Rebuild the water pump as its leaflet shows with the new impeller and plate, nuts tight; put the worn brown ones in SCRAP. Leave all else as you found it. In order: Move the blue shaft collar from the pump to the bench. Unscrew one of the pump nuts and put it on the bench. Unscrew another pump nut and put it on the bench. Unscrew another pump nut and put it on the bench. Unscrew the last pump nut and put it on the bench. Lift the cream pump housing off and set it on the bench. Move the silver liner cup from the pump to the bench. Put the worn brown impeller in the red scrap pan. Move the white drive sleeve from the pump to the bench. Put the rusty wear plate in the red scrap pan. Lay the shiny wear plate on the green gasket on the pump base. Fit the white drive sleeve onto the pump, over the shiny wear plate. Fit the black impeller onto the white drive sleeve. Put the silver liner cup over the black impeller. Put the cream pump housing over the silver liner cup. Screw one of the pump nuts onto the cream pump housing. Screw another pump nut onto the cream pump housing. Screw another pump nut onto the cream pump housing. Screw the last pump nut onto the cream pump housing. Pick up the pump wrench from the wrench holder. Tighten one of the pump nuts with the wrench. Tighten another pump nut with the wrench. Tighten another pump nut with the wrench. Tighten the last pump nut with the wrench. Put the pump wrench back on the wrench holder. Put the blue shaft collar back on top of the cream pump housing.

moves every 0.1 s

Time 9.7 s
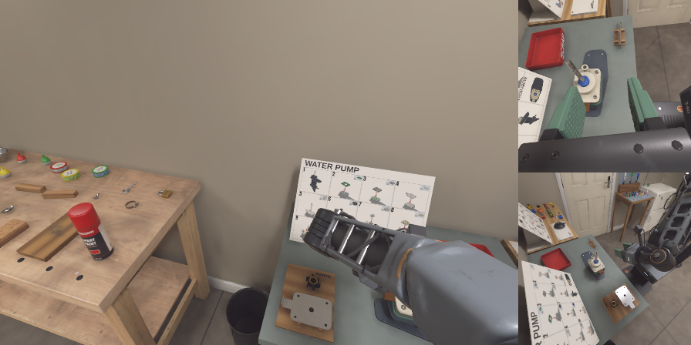C533 R575609321586550487485500401052e547541256 E517534

R500526500e500522502
R500523500e500522501
R500521500e500521500
R500521500e500521500
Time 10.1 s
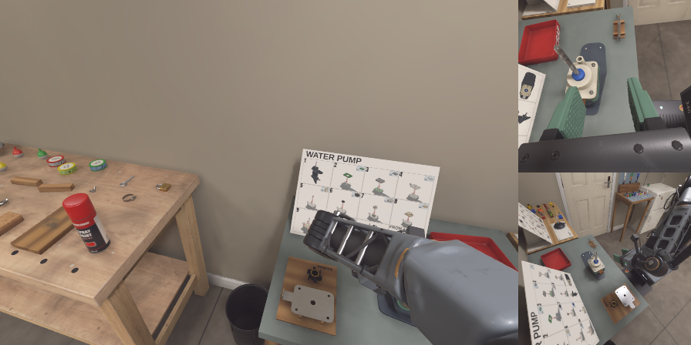C533 R575610321586550487485500401052e547541257 E517534

R500521500e500521500
R501521500e500521500
R501520500e500521499
R500520500e500521499
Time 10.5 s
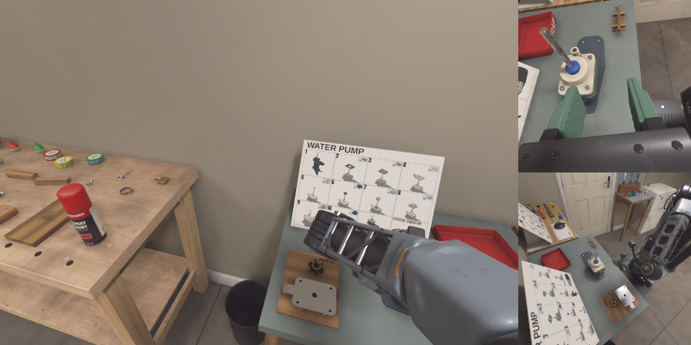C533 R575610321586550487485500401052e547541257 E517534

R500516500e501521497
R500509500e501516496
R500503500
hold
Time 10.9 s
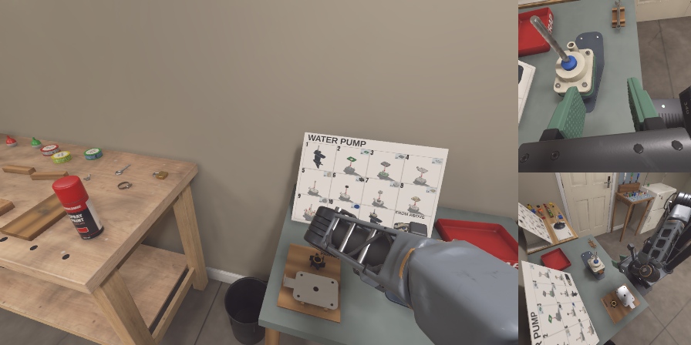C533 R575608321586550487485500401052e547542255 E517534

hold
hold
hold
E491504
E468516
